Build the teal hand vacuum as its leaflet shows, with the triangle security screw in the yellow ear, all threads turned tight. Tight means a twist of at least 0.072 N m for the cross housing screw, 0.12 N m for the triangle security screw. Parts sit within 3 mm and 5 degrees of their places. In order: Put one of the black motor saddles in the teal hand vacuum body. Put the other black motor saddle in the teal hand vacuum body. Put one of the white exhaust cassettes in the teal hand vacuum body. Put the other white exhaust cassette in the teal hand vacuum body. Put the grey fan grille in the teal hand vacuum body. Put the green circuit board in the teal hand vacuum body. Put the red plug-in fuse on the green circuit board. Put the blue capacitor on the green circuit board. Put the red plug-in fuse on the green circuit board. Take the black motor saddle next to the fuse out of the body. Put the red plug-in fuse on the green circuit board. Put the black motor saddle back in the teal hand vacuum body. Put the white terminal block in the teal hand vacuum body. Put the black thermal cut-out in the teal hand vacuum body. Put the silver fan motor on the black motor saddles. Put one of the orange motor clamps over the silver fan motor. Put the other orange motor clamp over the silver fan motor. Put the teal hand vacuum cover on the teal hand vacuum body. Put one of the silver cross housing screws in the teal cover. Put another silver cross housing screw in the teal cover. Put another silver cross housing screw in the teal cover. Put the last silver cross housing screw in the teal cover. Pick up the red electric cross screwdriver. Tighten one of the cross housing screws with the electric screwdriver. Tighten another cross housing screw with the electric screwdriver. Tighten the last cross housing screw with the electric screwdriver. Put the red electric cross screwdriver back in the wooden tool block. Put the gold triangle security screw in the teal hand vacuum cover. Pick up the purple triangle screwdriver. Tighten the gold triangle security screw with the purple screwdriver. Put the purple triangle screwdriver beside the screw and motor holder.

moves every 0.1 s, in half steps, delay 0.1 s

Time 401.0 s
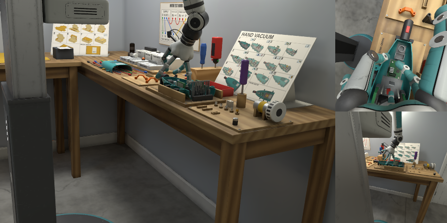C516 R505561619463585538590543492087t500482647i612463629m511515646r431595629l390464630e485417579

R500506507
R501506506
R501506503
R500508500
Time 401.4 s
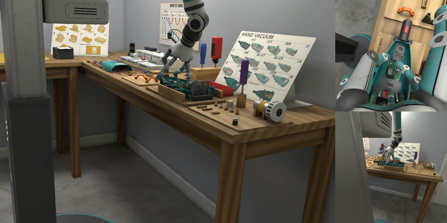C516 R506563620463585537590543492087t500482647i612463629m511515646r431595629l390464630e486418581

R499508497
R498506496
hold
R496500495
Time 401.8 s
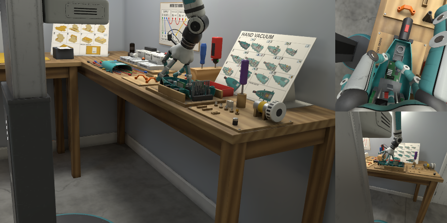C516 R506564620463585538590543491087t500482647i612463629m511515646r431595629l390464630e487420581

R491500495
R489498495
R488498497
R490498496
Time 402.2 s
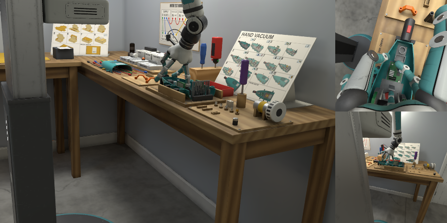C516 R504565619463585538590543491087t500482647i612463629m511515646r431595629l390464630e486419581

R490498496
R491498495
R491498495
R493498496
